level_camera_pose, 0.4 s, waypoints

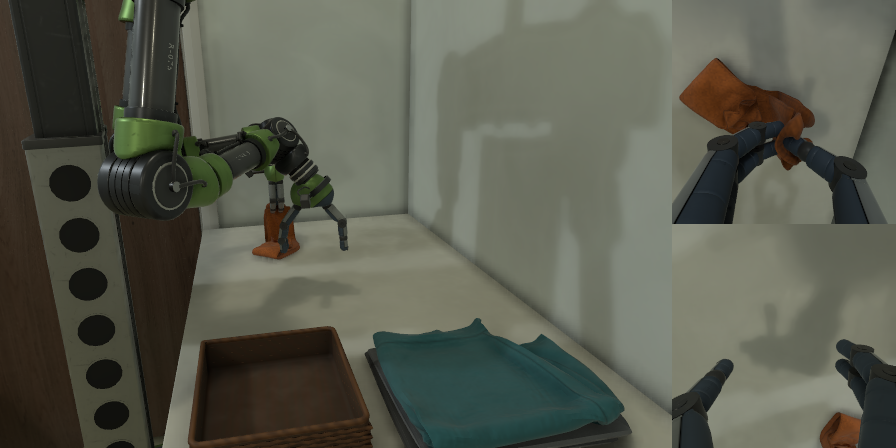R -56 348 1025, 0 100 0, -100 0 4, 112, tips 0 -65 145, 12 64 147, -12 64 147. L -182 362 1407, -2 99 12, -19 -12 97, 0, tips 0 7 141, 12 -8 145, -12 -9 144. Base. Camera 469, -1 28 96, 100 3 0
R486587506500600500400500504112t500500500i500500500m500500500 L454591602498599512481488597000t500500500i500500500m500500500 B500500500

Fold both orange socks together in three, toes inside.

L456591597498598518486482597000t500485492i500514494m500514494
